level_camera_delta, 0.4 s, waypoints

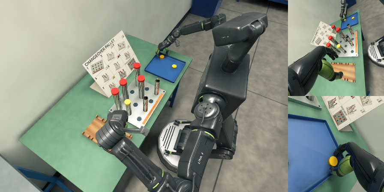R 154 946 1055, 0 100 0, -99 0 -15, 45, tips 15 16 124, 23 77 125, 6 76 126, -10 40 66, -22 39 60. L -88 641 269, 0 100 0, 2 0 -100, 52, tips 15 -14 124, 24 -80 125, 6 -80 125, -10 -40 66, -22 -39 59. Base. Camera 977, 0 83 56, 100 0 0

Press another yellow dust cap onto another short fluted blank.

R500512500500500500487t500506500i500493500m500491500r500500500l500500500 L500500500500500500501t500500499i500500500m501500501r500500500l500500500 B500500500
